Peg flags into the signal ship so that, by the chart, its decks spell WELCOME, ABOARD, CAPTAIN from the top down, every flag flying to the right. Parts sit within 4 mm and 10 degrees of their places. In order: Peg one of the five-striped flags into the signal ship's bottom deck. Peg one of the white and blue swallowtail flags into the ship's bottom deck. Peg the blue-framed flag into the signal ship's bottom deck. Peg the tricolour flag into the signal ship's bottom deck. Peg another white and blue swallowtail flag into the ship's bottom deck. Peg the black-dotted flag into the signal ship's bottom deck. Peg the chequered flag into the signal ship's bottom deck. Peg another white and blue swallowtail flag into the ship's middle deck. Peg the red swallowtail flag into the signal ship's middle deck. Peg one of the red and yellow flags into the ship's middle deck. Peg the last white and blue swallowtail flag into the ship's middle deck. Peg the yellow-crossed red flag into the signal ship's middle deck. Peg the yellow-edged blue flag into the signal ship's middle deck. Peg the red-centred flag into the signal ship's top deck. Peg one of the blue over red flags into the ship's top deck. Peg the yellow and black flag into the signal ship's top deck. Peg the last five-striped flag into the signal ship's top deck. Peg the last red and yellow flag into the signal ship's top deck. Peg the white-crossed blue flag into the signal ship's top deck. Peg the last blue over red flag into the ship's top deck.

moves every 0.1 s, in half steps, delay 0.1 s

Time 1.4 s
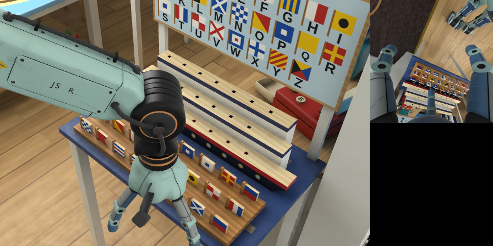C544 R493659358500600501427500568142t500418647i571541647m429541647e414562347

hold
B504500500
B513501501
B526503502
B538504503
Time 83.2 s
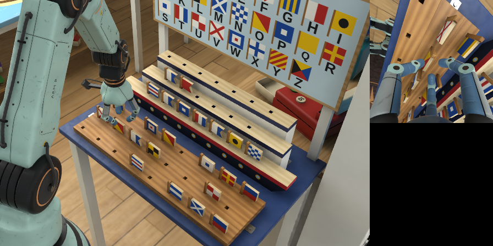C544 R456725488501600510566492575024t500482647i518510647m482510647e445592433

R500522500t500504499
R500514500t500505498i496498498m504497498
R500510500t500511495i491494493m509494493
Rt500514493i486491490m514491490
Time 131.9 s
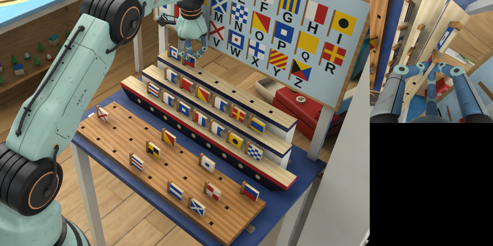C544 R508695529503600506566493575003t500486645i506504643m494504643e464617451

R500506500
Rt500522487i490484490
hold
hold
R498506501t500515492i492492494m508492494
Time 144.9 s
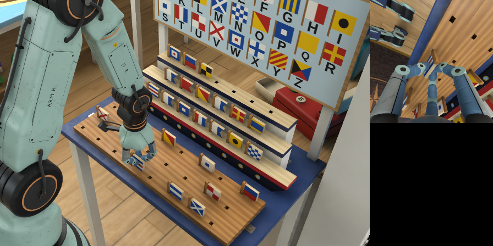C544 R473729451501600509566492575004t500488645i506507643m494507643e452587418

R501500502t500518490i485486488m515487488
R502490499t500518489i484486487m515486487
R502478499t500519489
R502468499
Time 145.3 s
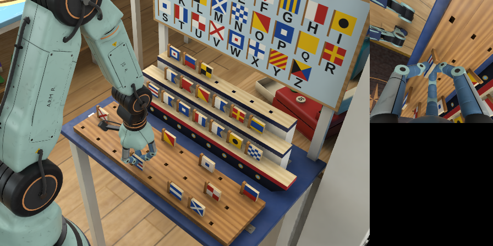C544 R473728451501600509566492575003t500488645i506506643m495506643e451586418

R502460501
R511456509
R523456520
R541456540i485486488m514486488
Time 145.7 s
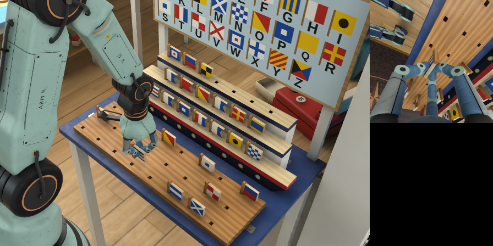C544 R474719452501600510566492575003t500488645i506506643m494506643e446583411

R559454555
R568452565498500499500
R571454568
R573454568499500498500i486485488
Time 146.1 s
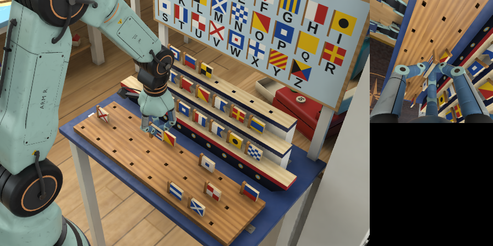C544 R487708465501600509566493575003t500487645i506506643m494506643e448583412

R573454568499500498500
R571454568
R571456568499500498500i487485488m513485489
R573458568499500496500
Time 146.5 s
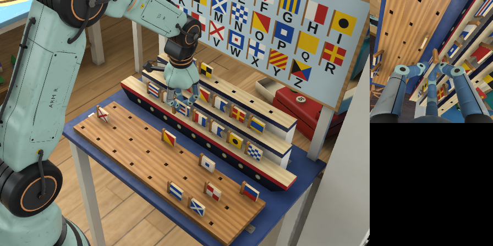C544 R503698480502600508566493575003t500487646i506505643m494506643e454588419

R571462566
R571468568499502498500
R571476568i488486489m511486489
R571484566499500498500
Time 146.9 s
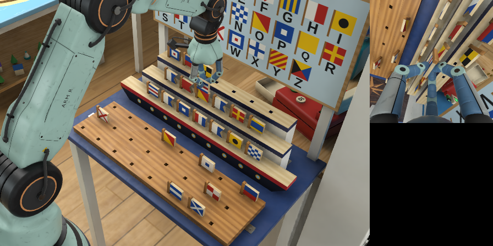C544 R519690494503600506566493575003t500487646i506505643m495505643e462596428

R565492562
R548500546499500498500
R530504529t500519489i489486490m510486490
R514504512
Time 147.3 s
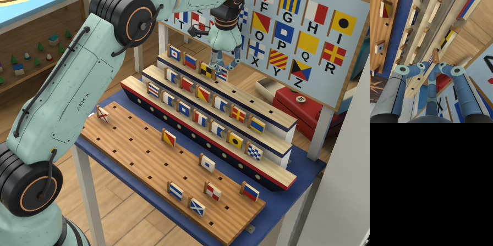C544 R531689506503600505566494575003t500487646i506505643m494505643e472610438

R505504503
R500504500
R498504501
hold
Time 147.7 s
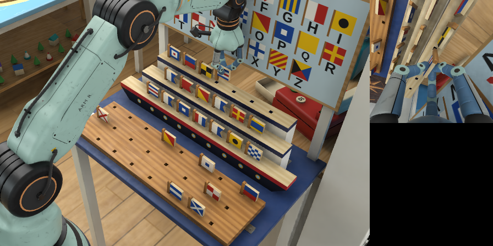C544 R532689507504600506566493575003t500487646i506505643m494505643e473612439

hold
R500500500t500520488i490486490m509486490
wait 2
R500504500
R502510499500502500500
R502512499
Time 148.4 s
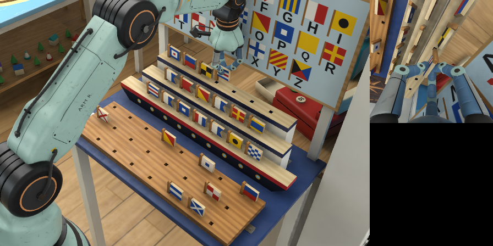C544 R532690507504600506566493575003t500487646i506505643m494505643e473612439

R501512502t500521487i490485490m510485490
R501512502
R501512502
R502510501
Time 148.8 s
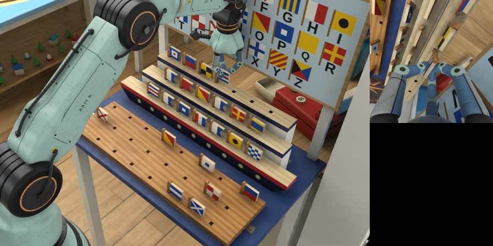C544 R532693507504600506567493574003t500487646i506505643m494505643e474613440

R502510501
R502510501i491485491m509485491
R501512502
R501510502
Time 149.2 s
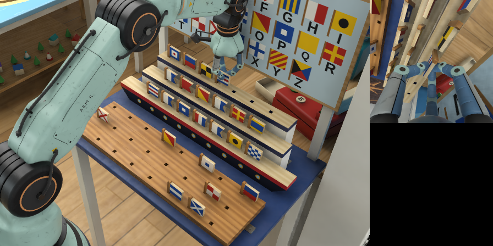C544 R533695507504600506567493574003t500487646i506505643m494505643e474614441

hold
hold
R500504500t500516491i492491494m507490494
Rt500505498i498497499m502497499
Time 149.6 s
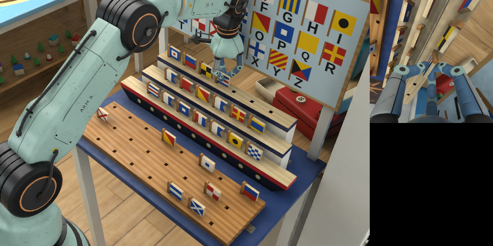C544 R533696507504600506567493574003t500487646i506504643m494505643e475614441

R498502501t500499500i501500500m499501500
R498496501t500497500i503501500m497501500
R498486501t500495500i506503500m495503500
R500474500t500489500i514506502m487506502
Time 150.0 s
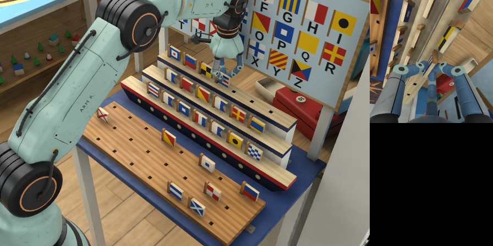C544 R533695507504600506567493574009t500483646i508506644m492507644e474614440

R499468498t500491500i513506502m487506502
R498470499t500495500i509504502m491504502
R489478493
R478488482m498501501
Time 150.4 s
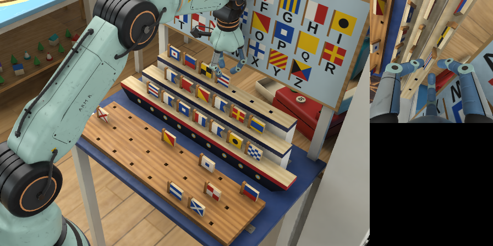C544 R532689507504600506567493574033t500474646i521512646m480512646e473611439

R455508463502500499500
R436528448502500501500
R427538439503498503500
R424544437
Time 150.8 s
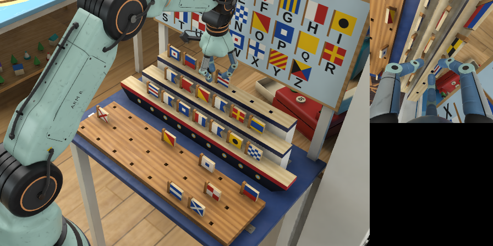C544 R521692498504600507567492574034t500474646i521512646m479513646e465599431

R422548438501500502500
R424548437501500504500
R427550439503498503500
R430558442
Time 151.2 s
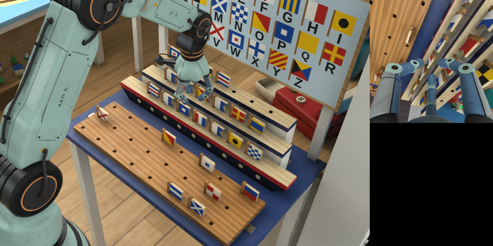C544 R506702486502600509566492574035t500474646i521512646m478513646e458592425

R448572459
R467580475501500502500
R486562488
R496538495
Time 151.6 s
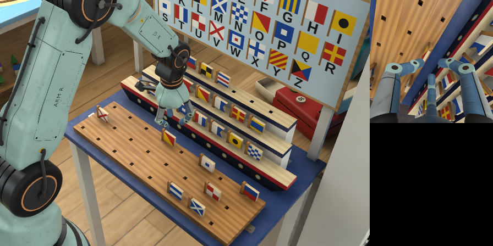C544 R495717477502599510566491575035t500474646i521512646m478513646e457591424

R500520500
R501510502
hold
R500500500
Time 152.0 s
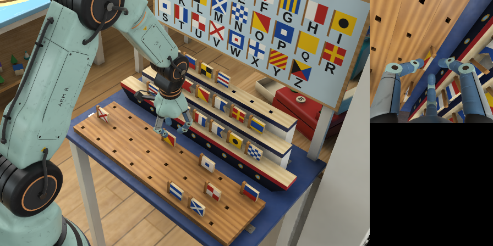C544 R494723476501599510566491575035t500474646i521512646m478513646e459594427

hold
hold
R500514500t500505500i496498500m504497500
R499528498t500511500i491495500m510494500
R502528499t500511500i490495500m510494500
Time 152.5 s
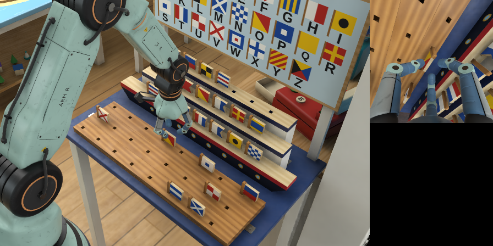C544 R494725476501599510566491575030t500477646i520511646m480512647e460594427

R502522499t500502499i498499499m502498499
R500514500t500508496i489494494m511494494
R500508500t500515492i481489488m519489488
R500504500t500520490i476486484m524486484
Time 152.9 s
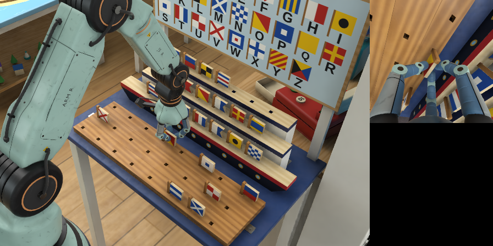C544 R494729476501599510566491575009t500486645i509506644m491507644e462597430

Rt500519490i484488488m517487487
Ri485488489m515487488
R501498502
R501490502
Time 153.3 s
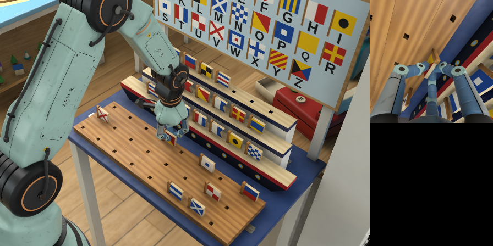C544 R494729476501599510566492575003t500487645i506505643m495506643e462597430

R502476499
R502456499
R502440499t500519489i486487488m514486488
R509428503
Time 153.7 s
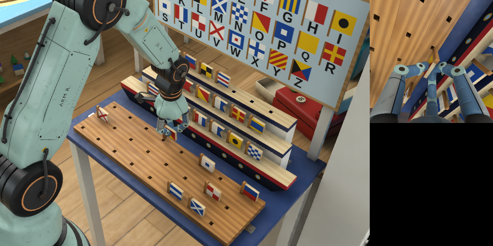C544 R495722476502599510566491575003t500487645i506505643m494505643e460594427

R524424509
R548426519498500501500
R570426529498500499500i487487489m513486488
R581432532498500499500
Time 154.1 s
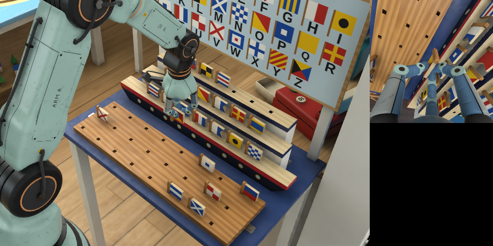C544 R502705479502599510566491575003t500487645i506505643m494505643e456590421

R581436534498500499500
R581438534498500499500
R584436535498500499500t500520488i488486489m512485489
R583436533498502499500
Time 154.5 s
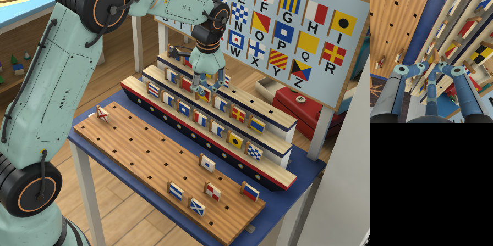C544 R520691486502600508566493575003t500487645i506505643m494505643e462594424

R581438534497502497500
R579450532
R575468532
R557496522499500498500
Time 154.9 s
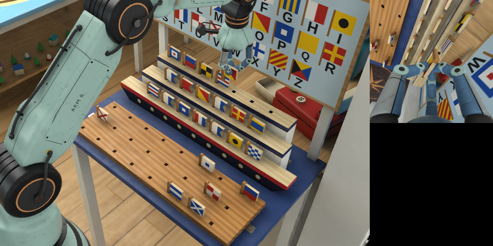C544 R538678493503600506566493575003t500486645i506505643m494505643e472603430

R536522514i489486490m511485490
R515540508
R505546503
R500540500
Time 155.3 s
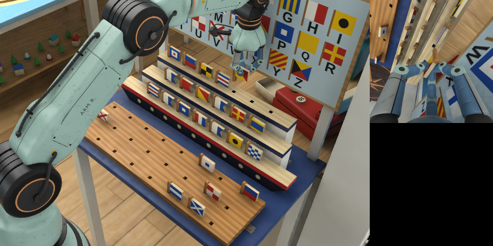C544 R545683496504600506566493575003t500486645i506505643m494505643e478612434

R500532500
R500520500
R498512501i490486491m510485490
hold
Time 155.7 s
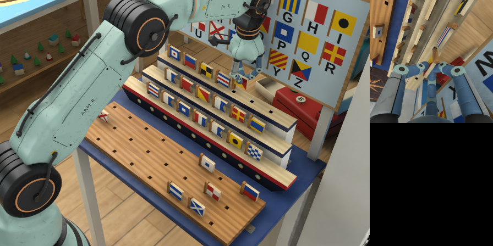C544 R545689496504600506566493575003t500486645i506504643m494505643e479613435

hold
hold
R502502499t500521487i491486491m509485490
R504508499
R504510501
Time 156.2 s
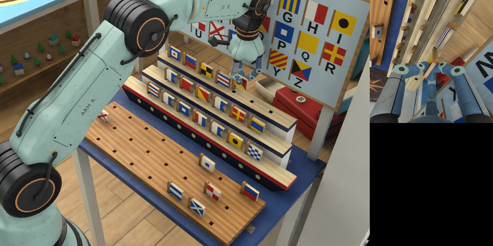C544 R545690496504600506566493575003t500486645i506504643m494504643e479613435

R502510501500502500500
R500510500i492486492m508484491
R500512500
R501510502
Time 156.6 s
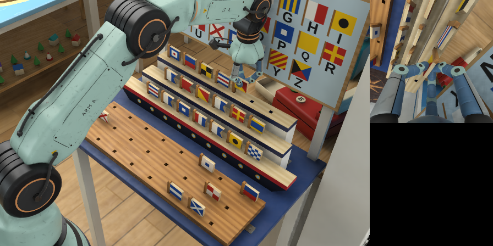C544 R545693496504600506567493574003t500486645i506504643m494504643e480614436

R501512504
R501512502
R502512501
R500510500t500522486i493486492m507484491
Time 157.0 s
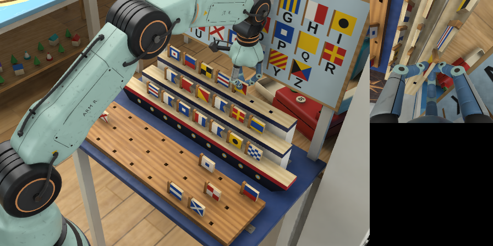C544 R545695497504600506567493574003t500486645i506504643m494504643e480615436

R500510500
hold
hold
Ri494486493m506484492
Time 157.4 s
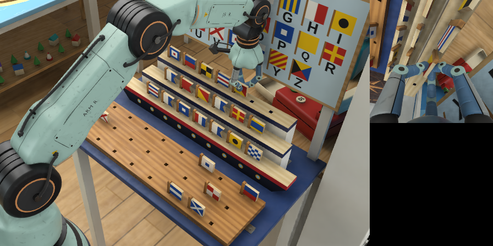C544 R545696497504600506567493574003t500486645i506504643m494504643e480615436

hold
Rt500513493i496494496m505493496
Rt500501500i500499500m500499500
R498502501t500498500i502501500m498501500
R498500499t500496500i503502500m496502500
R498490499t500491500i510505501m489505501
R500476500t500490500i514507502m486507502
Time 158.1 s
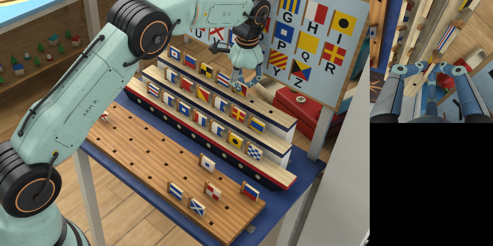C544 R545696497504600506567493574008t500483646i508506643m492506643e480615436

R500468500t500495501i513506503m487506503
R500468500i507503503m494503502
R498472494t500500501
R494484481
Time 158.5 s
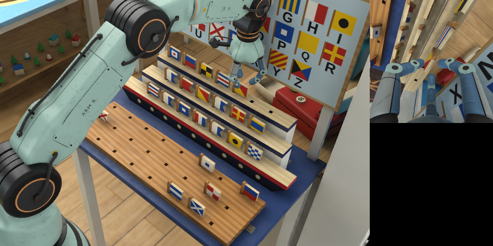C544 R545690496504600506567493574034t500475646i521512646m478513646e479614435

R486500460
R475512432
R467522412501500502500
R464528402501498502500
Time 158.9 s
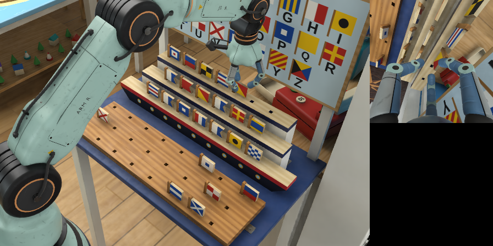C544 R542690488504600506567493574035t500475647i522512647m478513646e475606430

R463532400501498502500
R462532403501500502500
R462532403501500502500
R463532400
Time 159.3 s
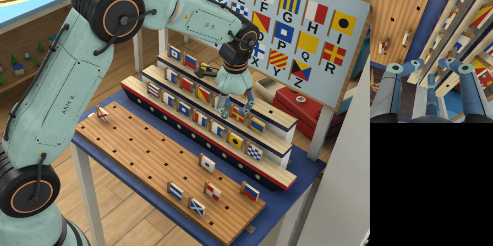C544 R534697466503600508566492574035t500475647i522512647m478513646e468594419

R463532400501500502500
R464532402
R464532402501498502500
R464534402
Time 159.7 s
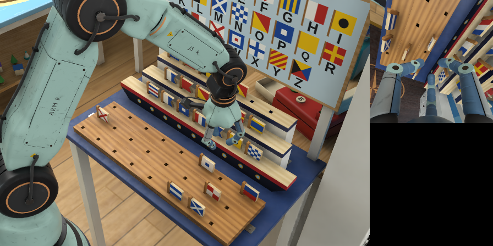C544 R526704444503600509566491574035t500475647i522512647m478513646e462588410

R464536404501500502500
R465538406
R468542418
R479544444
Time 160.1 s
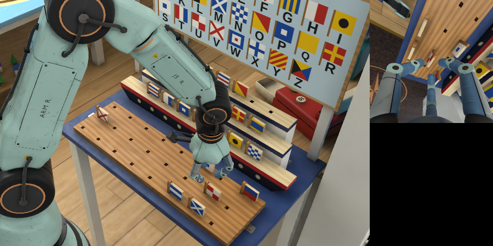C544 R517713421502599510566491575035t500475647i522512647m478513646e461585403

R489540470
R495532489
R499524498
R500516500
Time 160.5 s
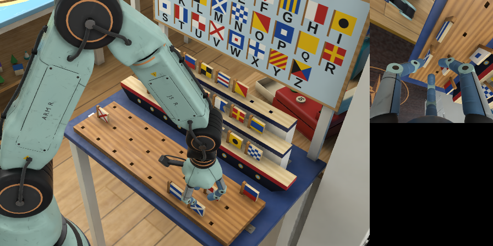C544 R515721415502600510566492575035t500475647i522512647m478513646e465588403

R500508500
hold
hold
R498514501t500505500i495497500m504498500
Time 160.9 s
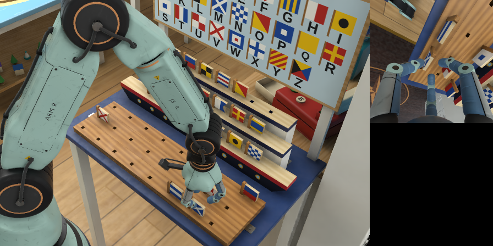C544 R515723415502600509566492575035t500475647i522512647m478513646e466588404

R498528501t500513500i489494500m510494500
R501528502t500513500i489494500m510494500
R501522502t500503499i496498498m503498499
R500514500t500509495i488493493m511494494
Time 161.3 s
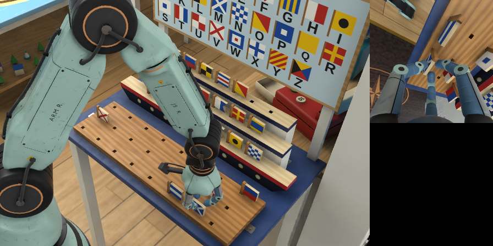C544 R514728415502600509566492575014t500486647i513508647m487508647e471591405

R500510500t500514492i483490489m516490490
Rt500519490i479487485m521487486
Rt500519489i483487486
Rt500519489i484487487
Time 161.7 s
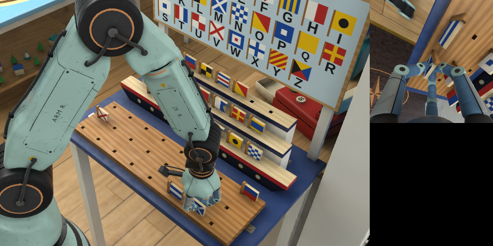C544 R514729415502600509566492575004t500487645i505506643m493506643e471591405

R502500501t500519489i484486487m515487488
R502490499
R502476499
R502464499502500499500t500520489i485486487
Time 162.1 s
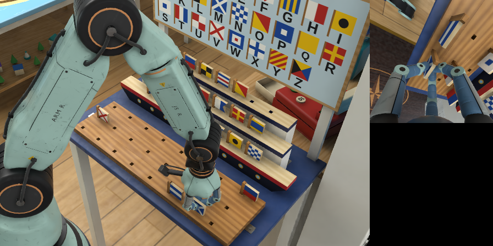C544 R514727415502600509566492575003t500487645i505505643m494506643e470590405

R502458501
R507454510
R516452524t500520488m514486488
R530450549498500501500
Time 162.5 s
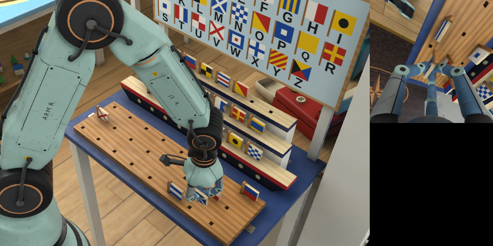C544 R516717417502599510566491575003t500487646i505505643m494505643e463586403

R543452571i486485487
R548452582t500519489i483488486m517488487
R551452585499500498500
R552454587
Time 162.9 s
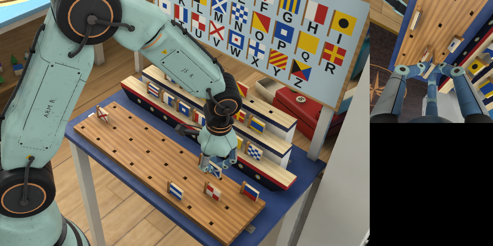C544 R525708432502600509566492575003t500487646i505505643m494505643e462587406

R552456587499502498500
R552456587
R551458585499500498500
R551460585
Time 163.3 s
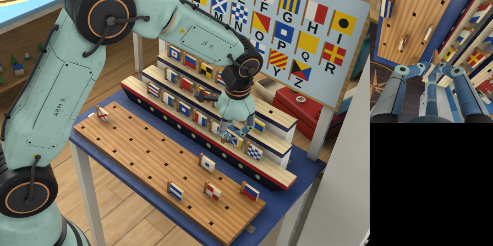C544 R538696453503600507566493575003t500487646i505506643m494505643e468592414

R551464585499500498500
R551470585
R552476587
R551486585499502498500
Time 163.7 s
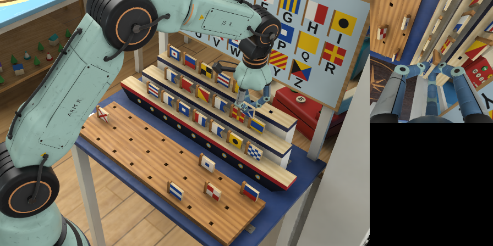C544 R548690470503600506566493575003t500487646i505506643m494505643e475599420

R546494576
R534500557
R521502533
R509502516
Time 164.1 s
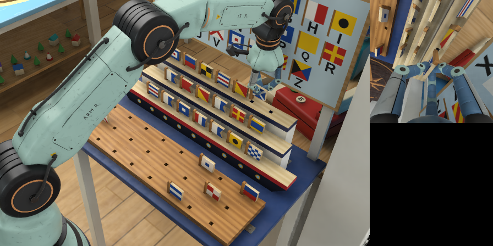C544 R556689484504600505567494574003t500487646i505506643m494505643e484614430

R504504505
R500506500
hold
R500502500
